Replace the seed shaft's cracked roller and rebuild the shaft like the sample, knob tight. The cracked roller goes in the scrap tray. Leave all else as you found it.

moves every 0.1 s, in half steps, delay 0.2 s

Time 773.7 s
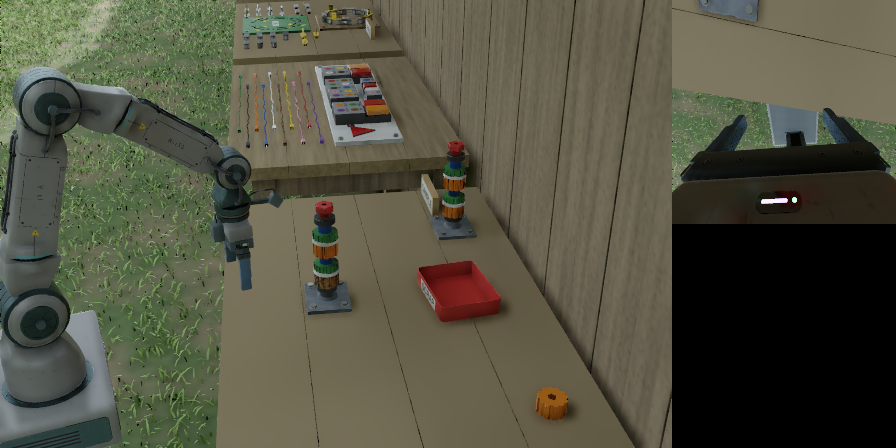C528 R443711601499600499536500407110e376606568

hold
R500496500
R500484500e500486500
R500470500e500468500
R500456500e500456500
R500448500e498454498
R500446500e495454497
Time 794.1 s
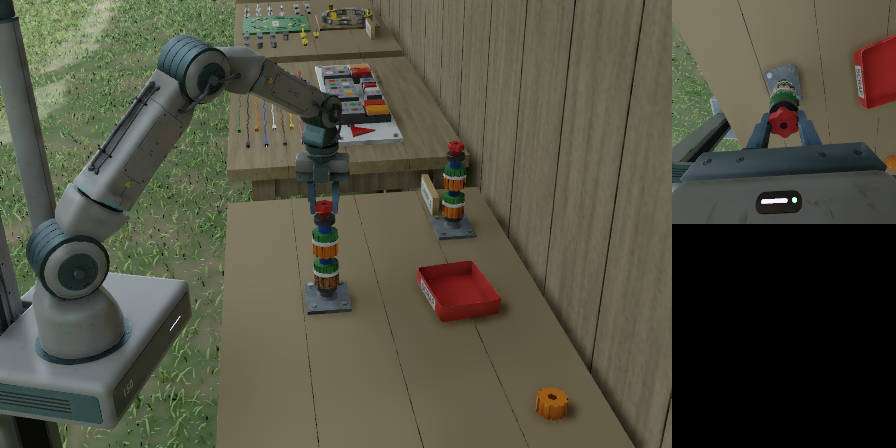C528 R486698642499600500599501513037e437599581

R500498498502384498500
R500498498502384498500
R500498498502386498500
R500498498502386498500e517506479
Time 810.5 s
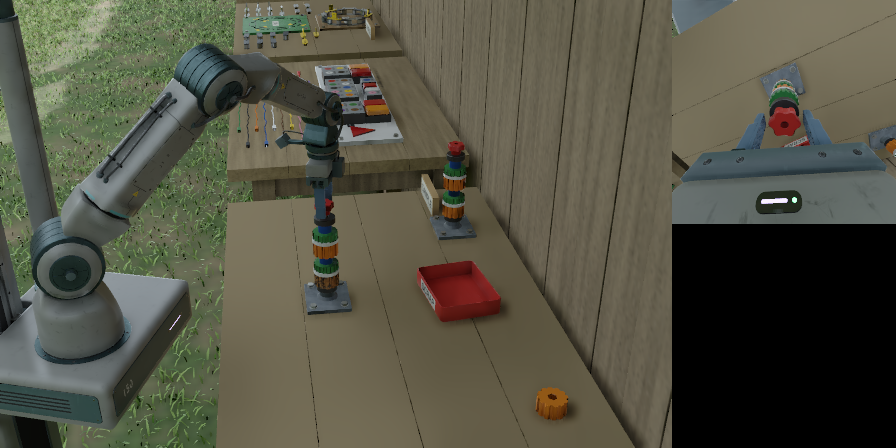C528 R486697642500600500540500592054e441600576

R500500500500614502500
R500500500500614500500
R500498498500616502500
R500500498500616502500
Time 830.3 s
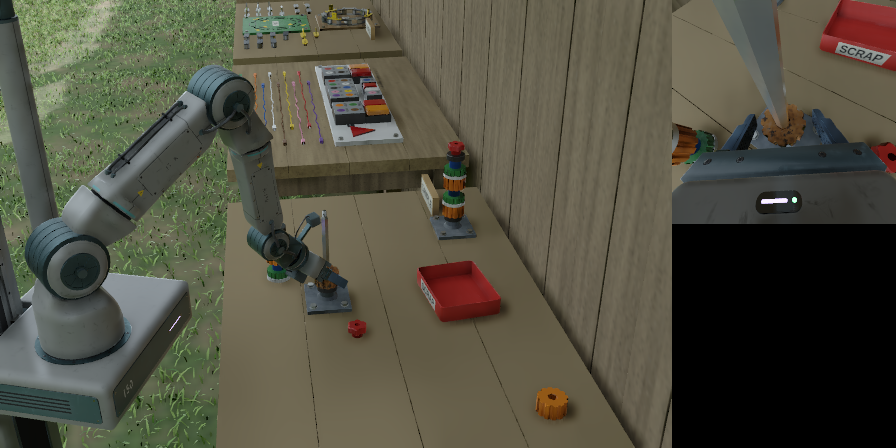C528 R489740644552570549568500427080e444615594

hold
R500500500500500500460
R500500500500500500460
R500500500500500500460
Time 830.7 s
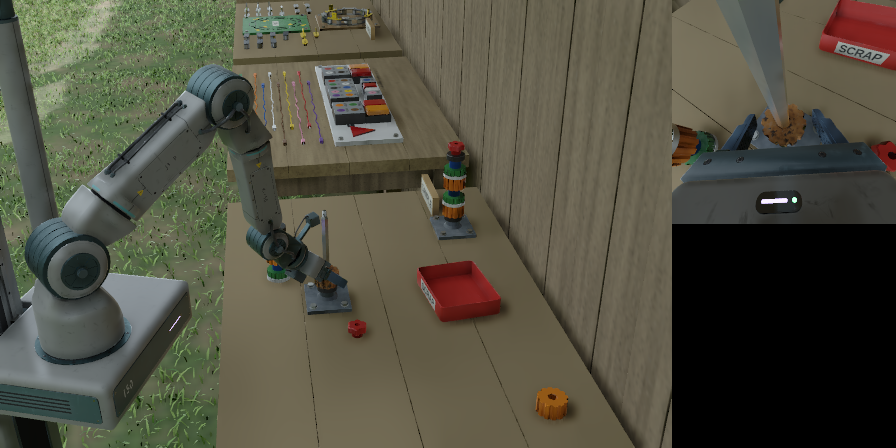C528 R488740644553570549568500426080e443615594

R500500500500500500490
R500496500500500500490
R500480500500500500490
R500460500
R500432498
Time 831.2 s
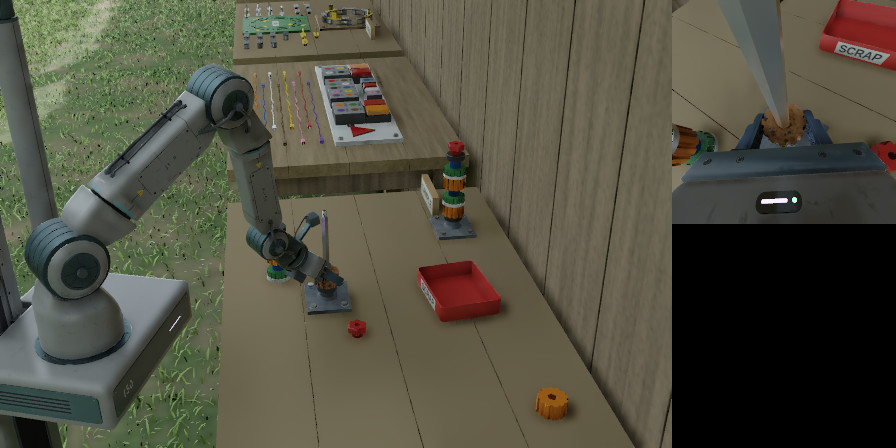C528 R488740644553570548568500426055e443614593

R500412498
R500398500
R500398500
R500398500
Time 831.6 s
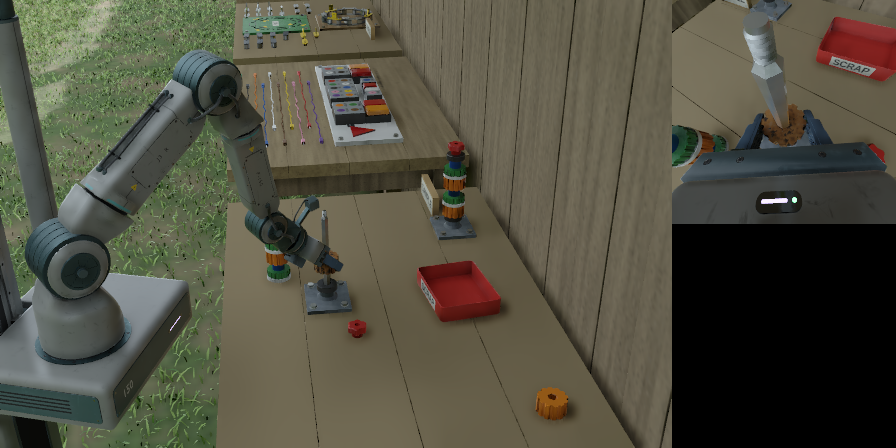C528 R488725644553570548568500426055e435601587

R500398500
R500400500
R500404500
R500424500
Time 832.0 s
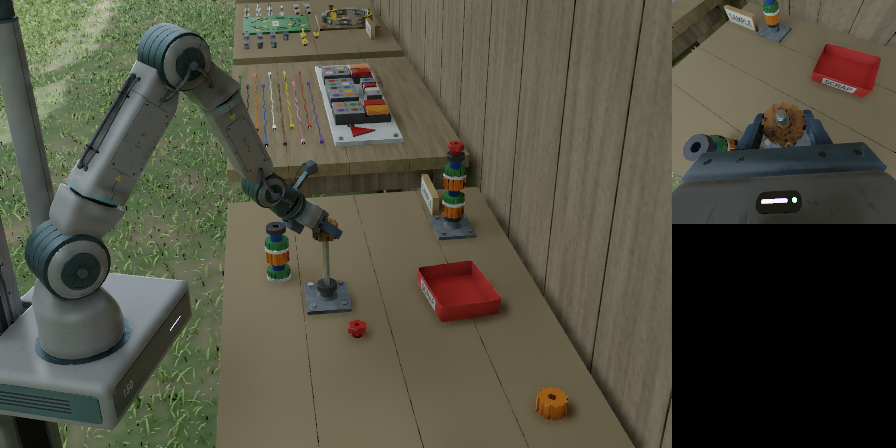C528 R488705644553570548567500426055e423589579

R500444500
R502472500
hold
hold
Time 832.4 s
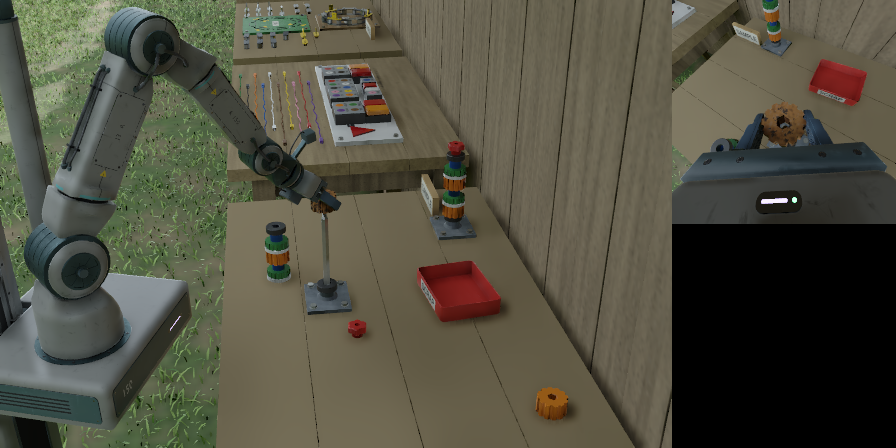C528 R488691644553570548567500426055e416584574

hold
hold
R518502497
R544508495500504500500
R574522493502508500500
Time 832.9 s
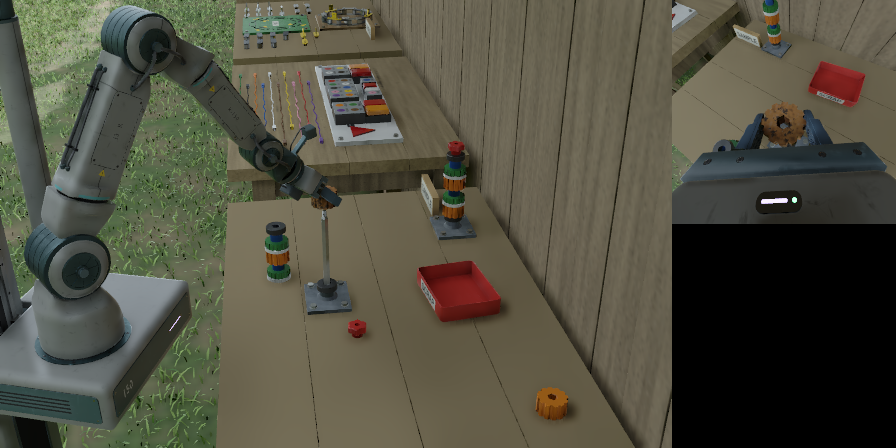C528 R489690644553570548567500426055e417584574

R594534491502510500500
R604546490500512500500
R604554490500512500500
R598560491500510498500
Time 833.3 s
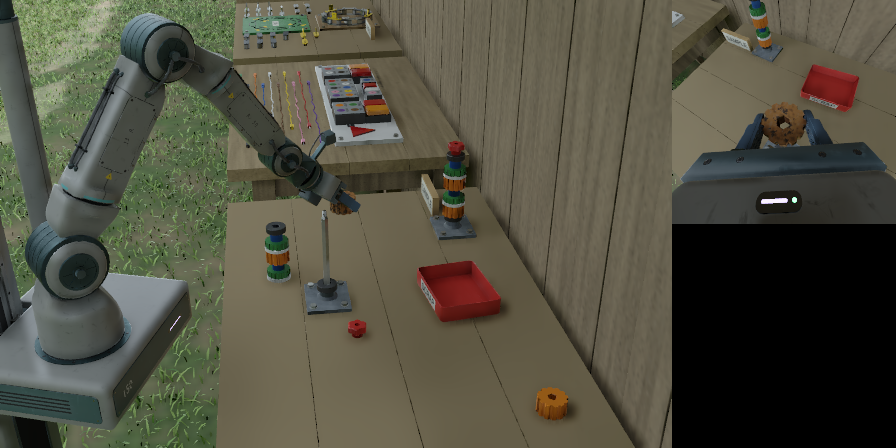C528 R504695643555570546563501423055e429591577

R597566489500510498500
R593570489500510500500
R592572492500510500500
R592572492500510500500
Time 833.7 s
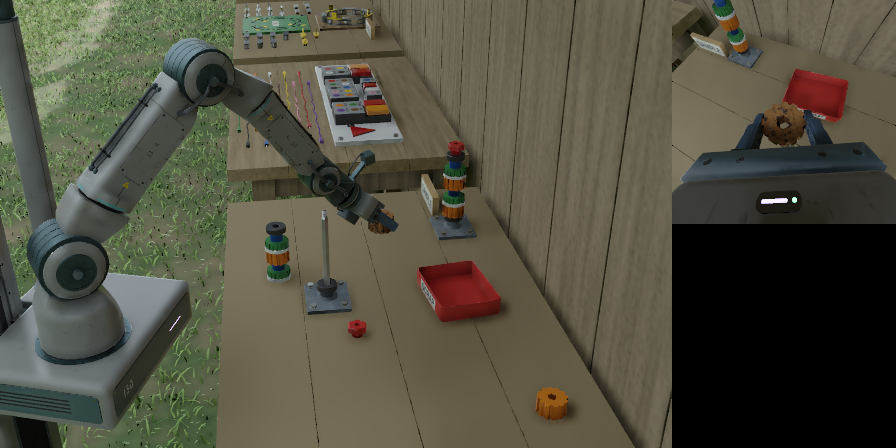C528 R524708641559570541557500418055e443605581

R592572490502510498500
R590572490502510498500
R582568491500510500500
R564552494500508500500
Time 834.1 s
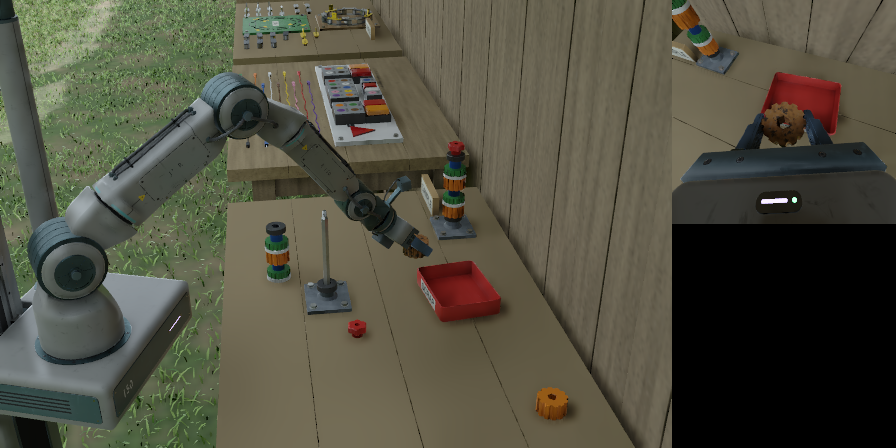C528 R543723639562569537552500414055e455623584

R544536497
R522516499500502498500
R508504499
hold
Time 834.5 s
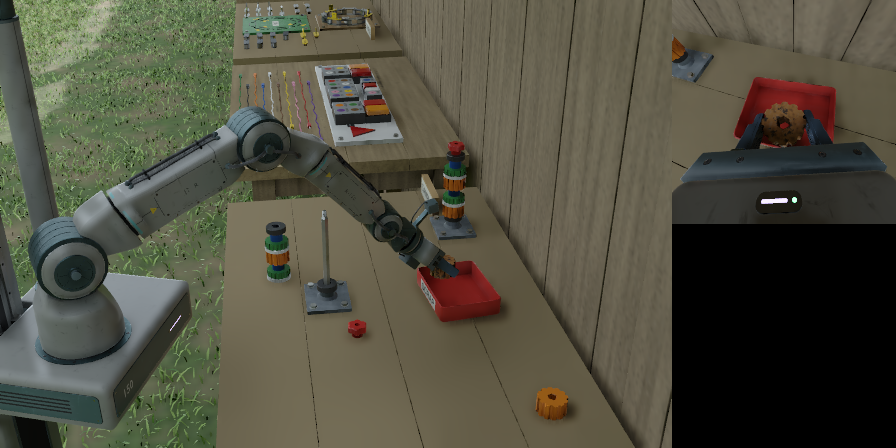C528 R555733638563569535548500412055e460634586

hold
hold
hold
R511510506
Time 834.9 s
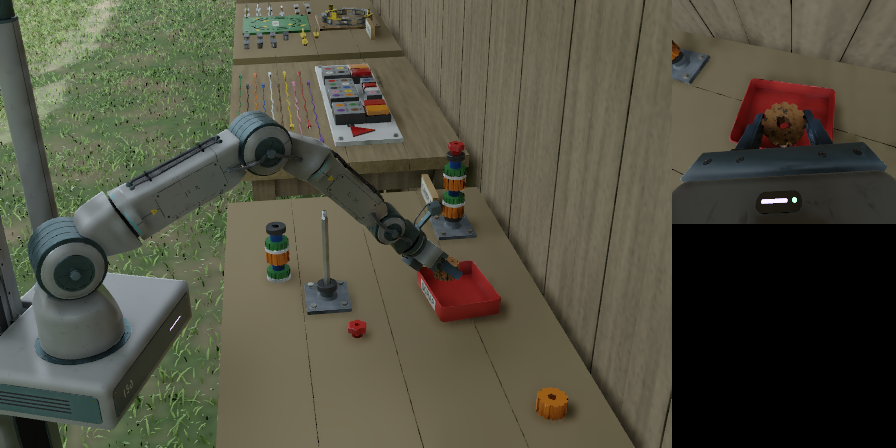C528 R555733638563569534548500412055e460634586

R524524512
R537544518
R542554520
R528560514
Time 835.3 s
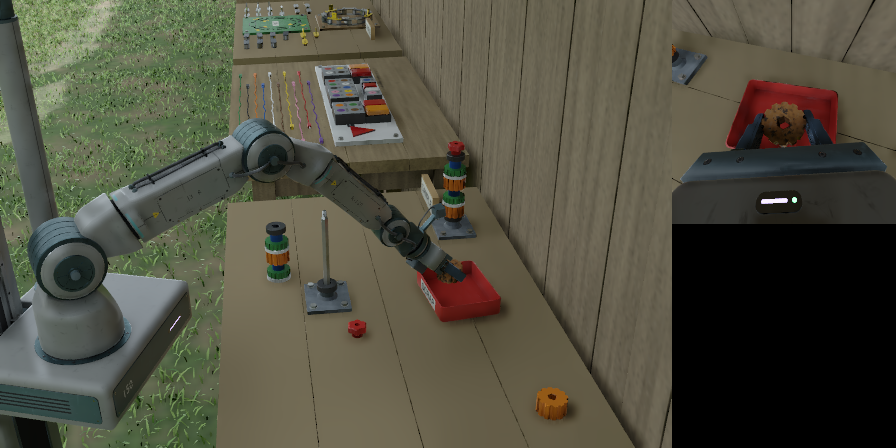C528 R560738640563570534548500412055e462642588

R513558508
R502544502
R500528500
hold
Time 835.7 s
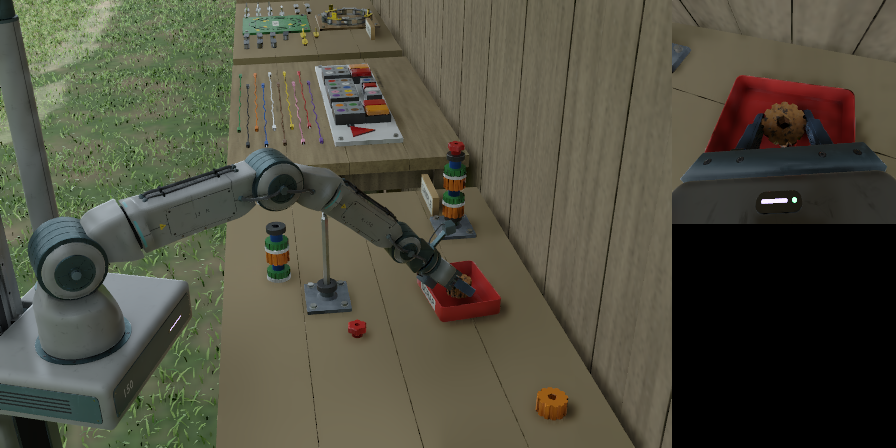C528 R564749642563569534548500412055e464655589

R498504500
hold
hold
R498504498500502502517
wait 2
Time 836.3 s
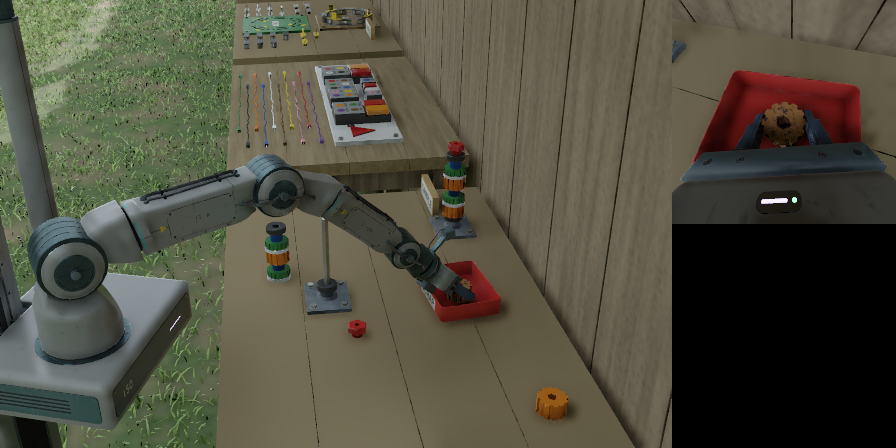C528 R564750642564569534548500412055e464656590

hold
R500488500
R500470500
R502442498
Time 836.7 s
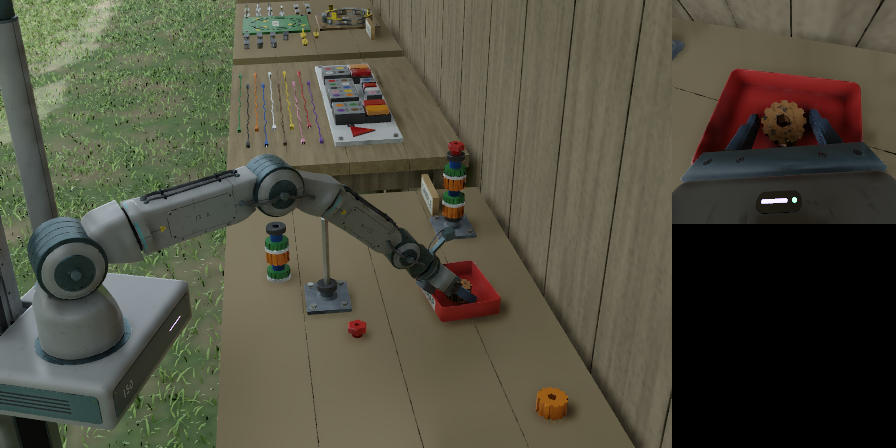C528 R563750642563570534547500412072e464656590

R500416490
R507412467500504500500
R511432429500510500500
R517462398500514500500
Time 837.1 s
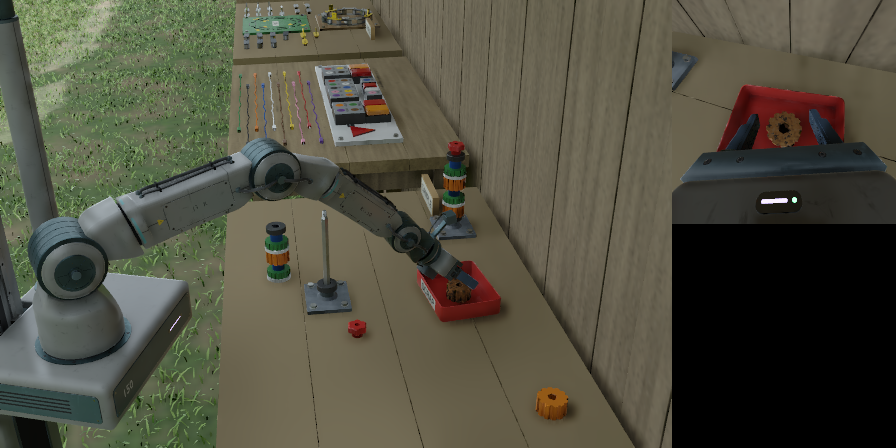C528 R564736640564569533546500411072e463644588

R521482385502516498500
R520490383502518498500
R520494383500518500500
R520490382500516500500
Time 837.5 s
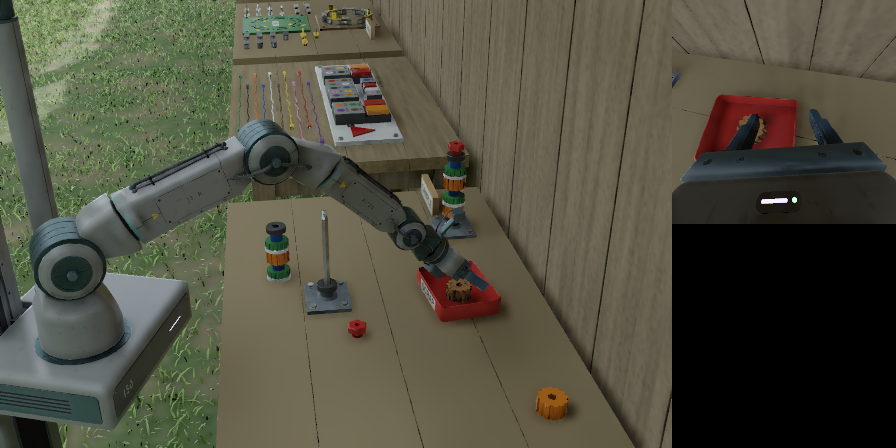C528 R568730618568569527536500407072e464635578

R520492382500516500500
R520490382500518498500
R518492384500518498500
R520492382500518498500
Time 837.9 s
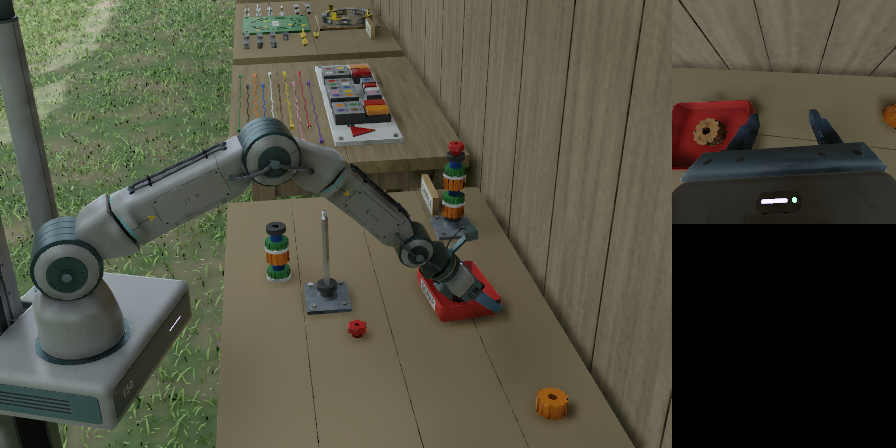C528 R572729594571568518525500403072e466630567

R520492382500516500500
R520492382500516500500
R518492384500516498500
R518492384500518498500
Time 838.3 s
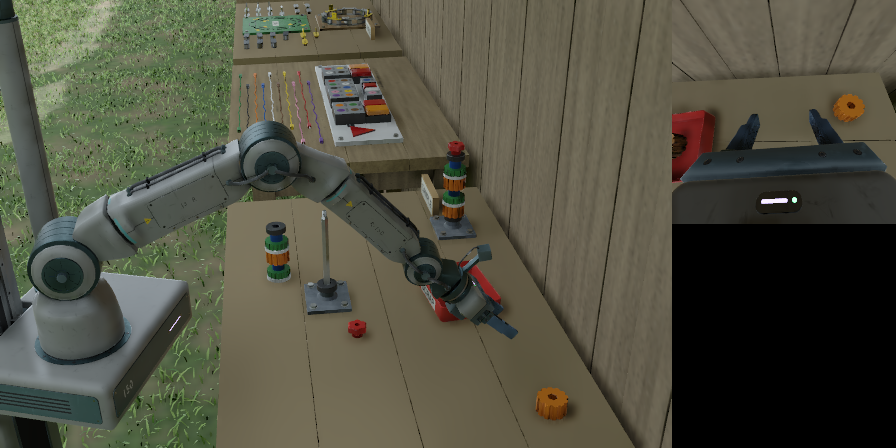C528 R575727571573568510513500401072e467629555

R517492386500518498500
R515494403500514500500
R511496427500510500500
R507496456500506500500
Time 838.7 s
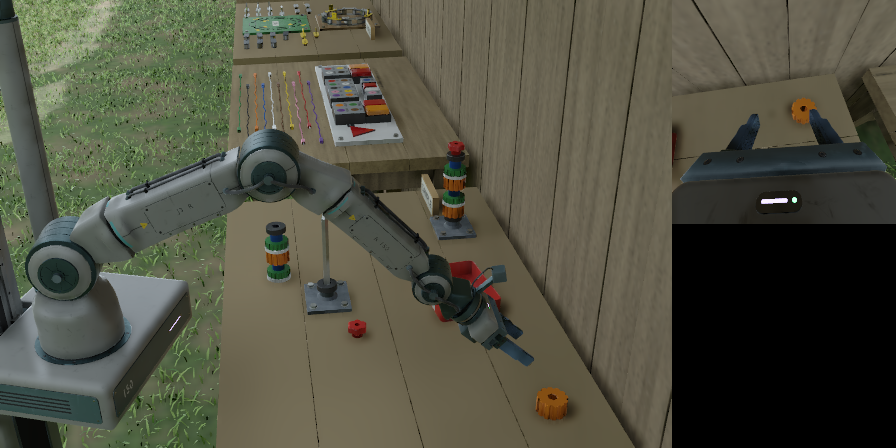C528 R579726548574567501502500400072e468629546

hold
hold
hold
R500500500
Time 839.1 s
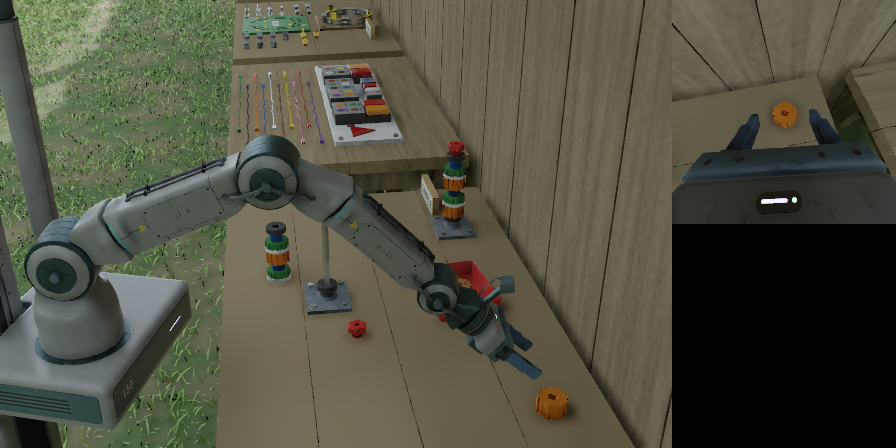C528 R580725543574567499499500400072e468630543

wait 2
R506514501500504498508
R514530502501508494500
R523554503501512492500
R530570499500516488500
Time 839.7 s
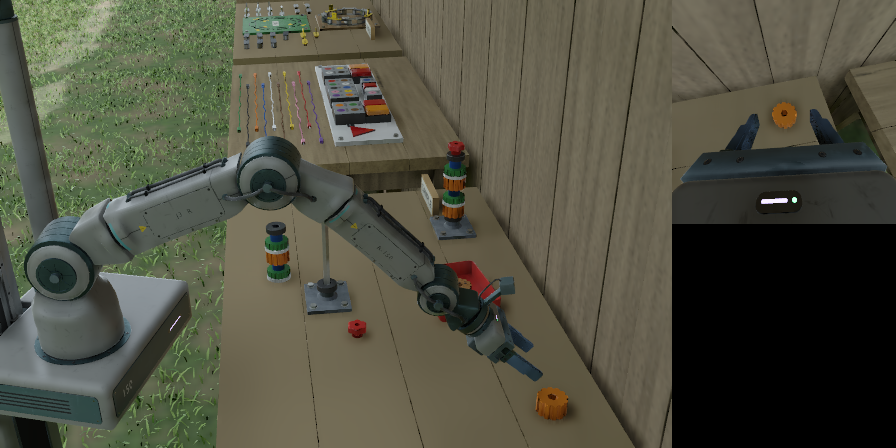C528 R581728543575566498497500400080e470633546

R535580501498518488500
R536580500498518488500
R535564501498514490500
R532550497499508492500
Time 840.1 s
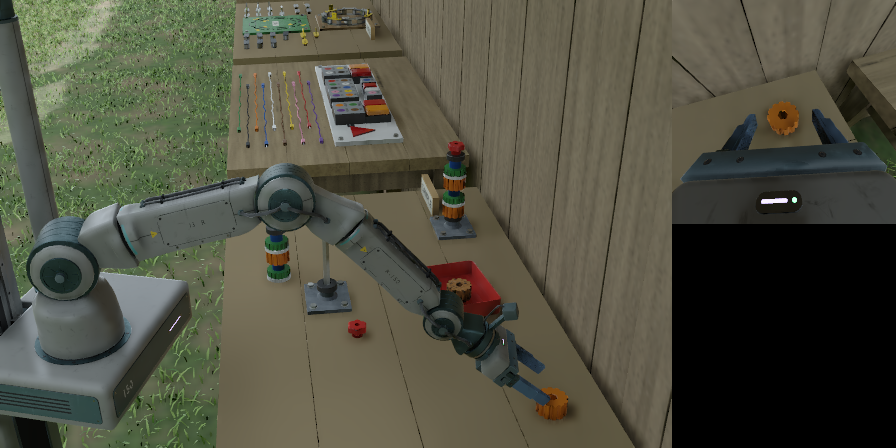C528 R588743543579560489485500401080e474651556

R528532496
R521524495
R512512498
hold
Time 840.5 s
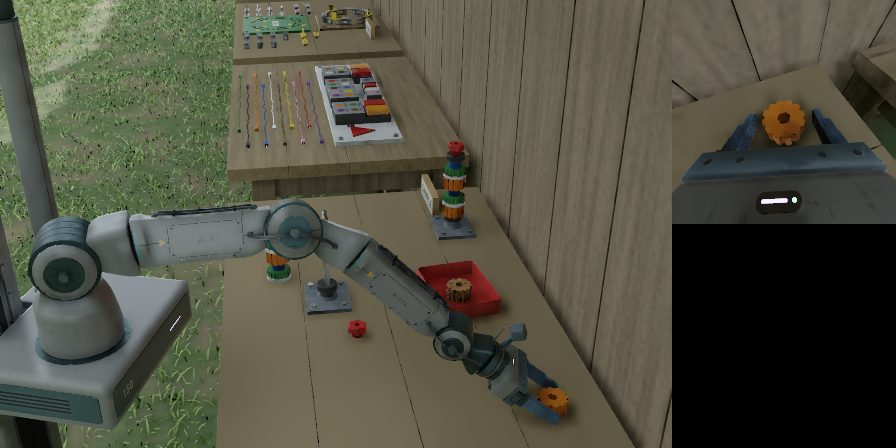C528 R594751543581557485482500402080e475666560

hold
hold
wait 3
R500500498500500500460
R500500498500500500460
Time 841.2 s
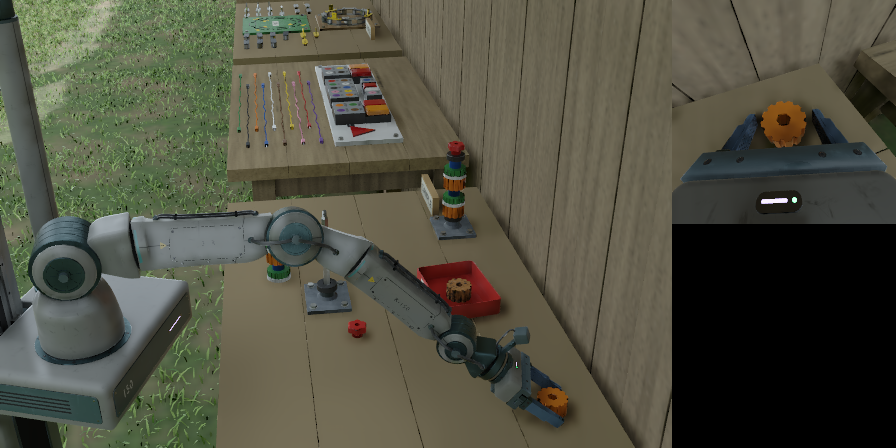C528 R594751543581557485482500402080e475667560

R500500500500500500460
R500500500500500500490
R500488500500500500490
R500468500500500500490
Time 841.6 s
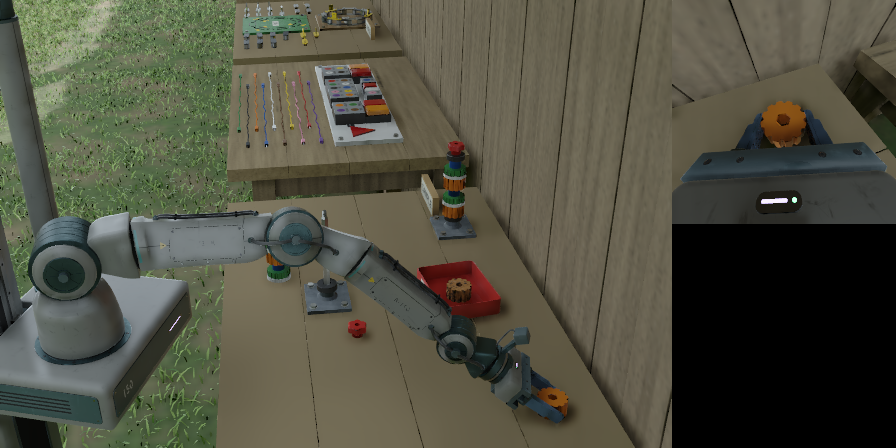C528 R594751542581557485482500402055e475667560

R495440505
R482416517500496500500
R467408534500492500500
R445418551500488500500
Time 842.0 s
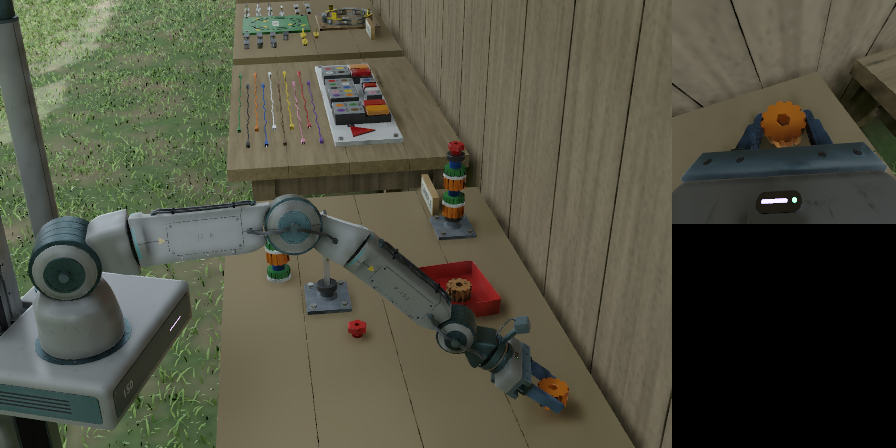C528 R593741544581557486483500401055e474656560

R432434567500484502500
R425440576500482502500
R423444577500482500500
R423446577500482500500
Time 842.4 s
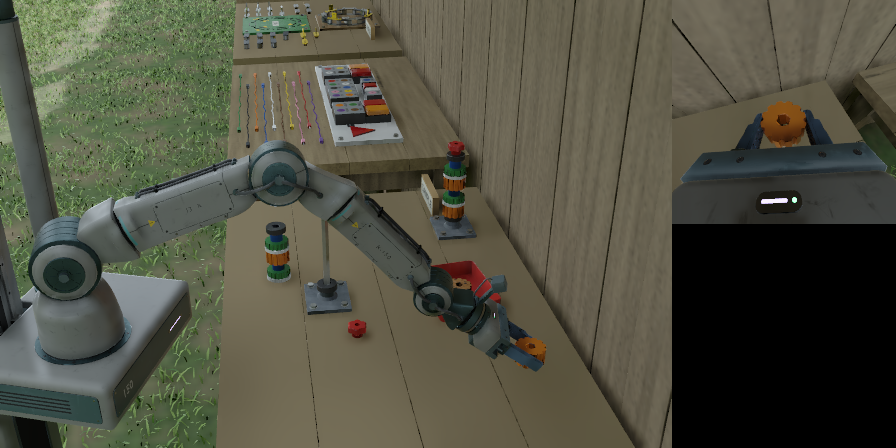C528 R582728554582557493491500400055e470638561

R423446577500482500500
R425446576500482500500
R423446575500482500500
R423446575500482500500
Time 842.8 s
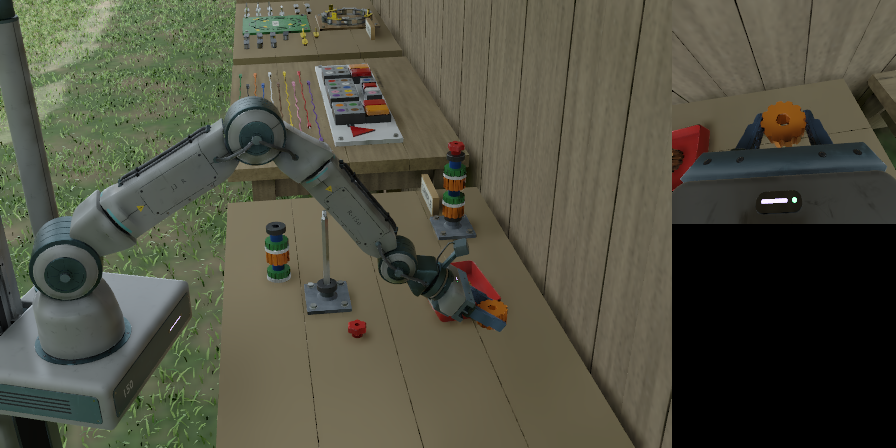C528 R565715571582557504505500400055e459616563

R423446577500482500500
R423446577500482500500
R423446577500482500500
R423448575500480500500
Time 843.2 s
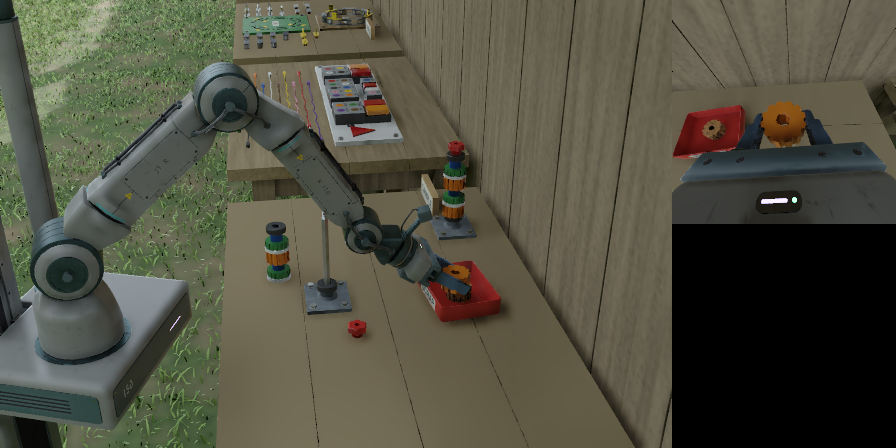C528 R551706585581557513516500401055e450605565

R423450575500480500500
R421452579500478502500
R417456580500476502500
R415460580500472500500
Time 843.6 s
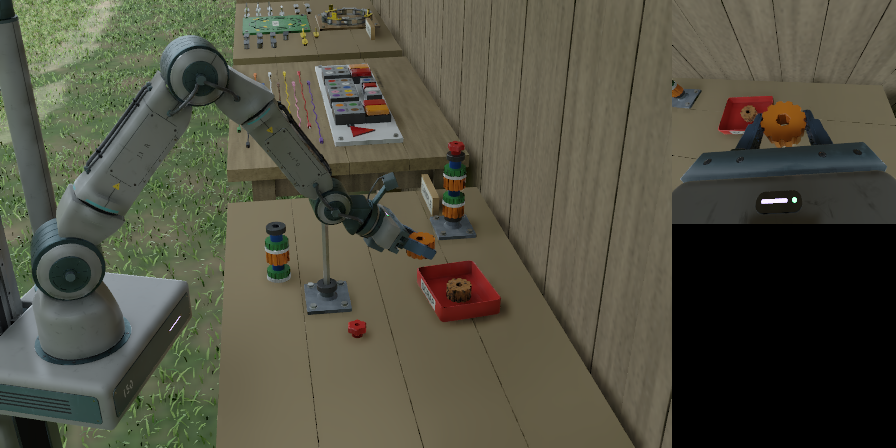C528 R533694602578557526531500405055e436592566

R416466582500470500500
R414470584500466500500
R414478584500464500500
R415486580500462500500
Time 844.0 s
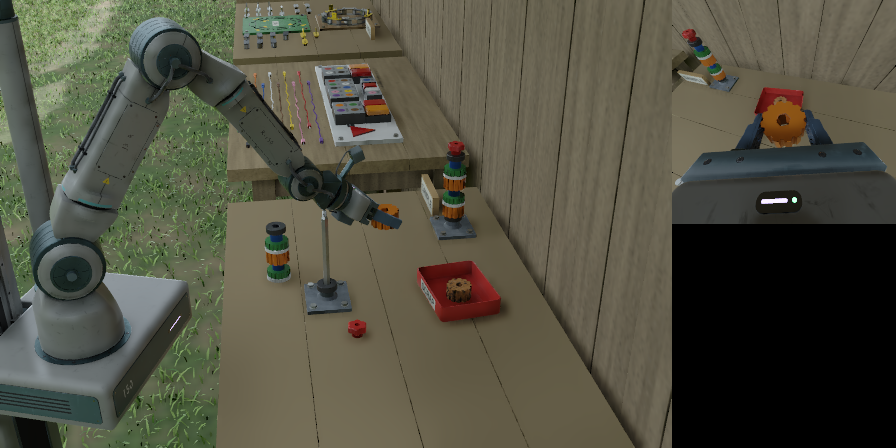C528 R516687619571557541550500414055e426586564

R419494577500460500500
R421498575500458500500
R424504571500460500500
R429512566500462502500
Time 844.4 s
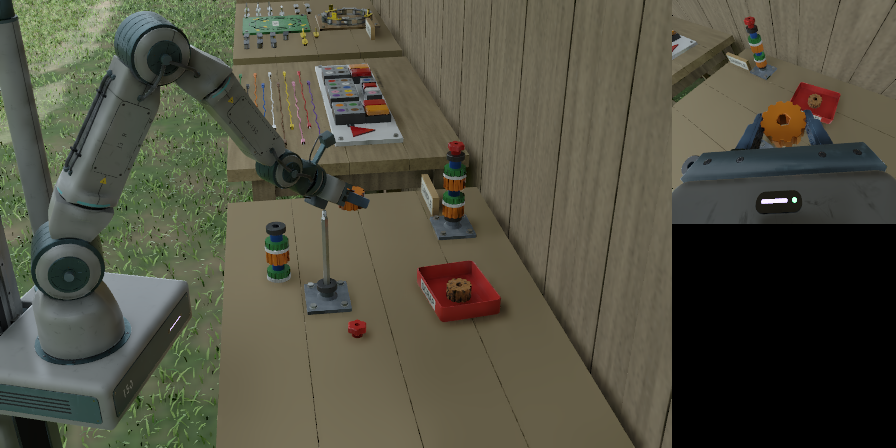C528 R499685635557557559572499430055e424584561

R445522551502472502500
R472532527502484500500
R491530507
R500518500
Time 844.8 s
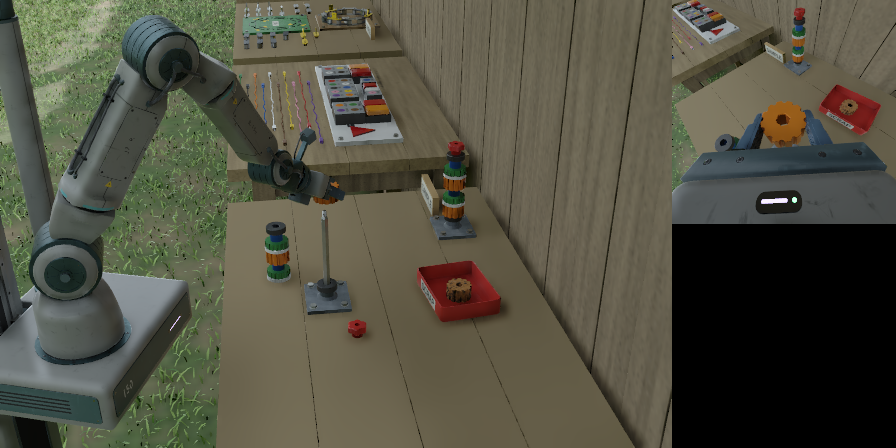C528 R488689645544557569584500446055e429586561

hold
hold
hold
hold
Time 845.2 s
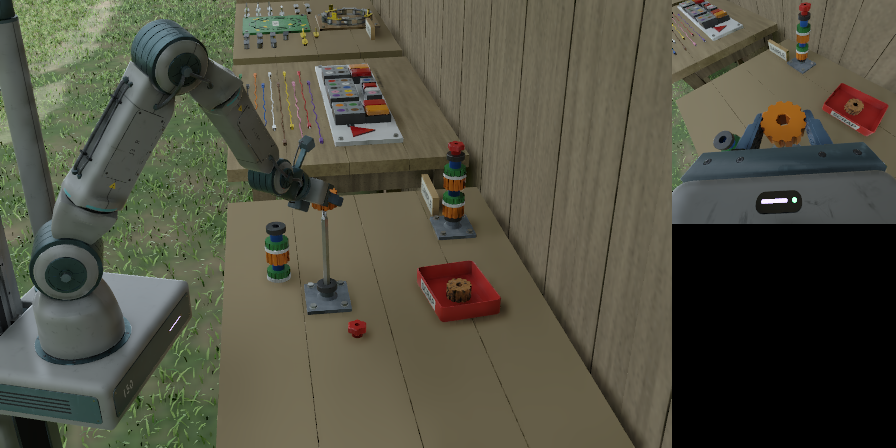C528 R488691645544557569584500446055e430588562

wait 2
R498506500
R498516500
R498524500
R500526498
R500526498
